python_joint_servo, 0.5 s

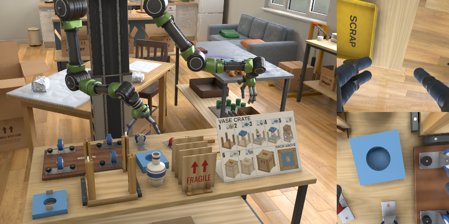R joints -31 -5 105 27 -68 119, 434 27 155, 20 -2 -98, -8 -100 0, 126, tips 0 -85 140, 12 84 141, -12 84 141. L joints 62 32 63 -38 -112 -71, 285 728 201, -1 0 -100, -100 0 1, 63, tips 0 40 146, 12 -39 146, -12 -39 146. Torso joints 830. Base. Camera 1909 -429 952, -85 34 -40, 37 93 2
right.servo_j([-0.548, -0.089, 1.830, 0.475, -1.188, 2.069])
right.gripper.move(0.126)
right.move_thumb(0.000, -0.085, 0.140)
right.move_index(0.012, 0.084, 0.141)
right.move_middle(-0.012, 0.084, 0.141)
left.servo_j([1.082, 0.557, 1.103, -0.656, -1.950, -1.241])
left.gripper.move(0.063)
left.move_thumb(0.000, 0.040, 0.146)
left.move_index(0.012, -0.039, 0.146)
left.move_middle(-0.012, -0.039, 0.146)
torso.move(0.830)
base.move(0.000, 0.000, 0.000)

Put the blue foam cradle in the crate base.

right.servo_j([-0.551, -0.101, 1.845, 0.473, -1.187, 2.071])
left.servo_j([1.087, 0.546, 1.128, -0.658, -1.956, -1.252])
left.move_thumb(0.000, 0.041, 0.145)
left.move_index(0.012, -0.040, 0.146)
left.move_middle(-0.012, -0.040, 0.146)
base.move(0.042, 0.002, 0.073)
